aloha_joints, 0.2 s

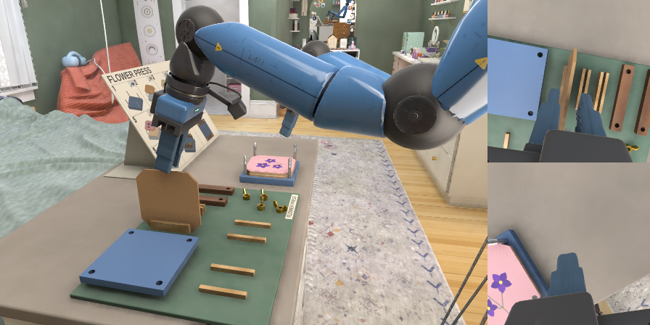R joints 21 9 104 0 -92 -1, 530 -387 83, 34 -12 -93, -35 -94 0, 0. L joints -17 34 78 -6 -92 16, 673 59 147, 34 0 -94, 1 -100 0, 22. Torso joints 671. Base. Camera 393 585 362, 24 -90 -36, -97 -25 -2
[-0.294, 0.585, 1.365, -0.101, -1.613, 0.281, 0.23, 0.366, 0.160, 1.808, 0.005, -1.602, -0.009, 0.00, 0.671, 0.000, 0.000, 0.000]

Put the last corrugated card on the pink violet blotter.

[-0.291, 0.588, 1.321, -0.100, -1.571, 0.282, 0.23, 0.366, 0.160, 1.808, 0.005, -1.602, -0.009, 0.00, 0.671, 0.000, 0.000, 0.000]
